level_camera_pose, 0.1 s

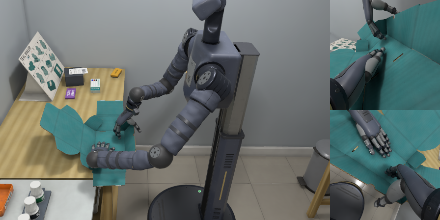R -108 1039 1370, 33 94 5, -94 33 -11, 91, tips 15 -6 124, 21 100 125, 4 100 125, -13 101 122, -27 96 106. L -216 1118 1226, -2 96 27, 2 27 -96, 29, tips 56 -104 74, 27 -143 97, 4 -153 102, -17 -147 95, -40 -123 85. Base. Camera 1880, 4 54 84, 100 -7 0
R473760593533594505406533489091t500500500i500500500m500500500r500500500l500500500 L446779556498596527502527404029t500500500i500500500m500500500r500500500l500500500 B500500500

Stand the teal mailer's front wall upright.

R467760592539592505409539488091l499504498 L447783555500598521501521402015i500502502m504525520
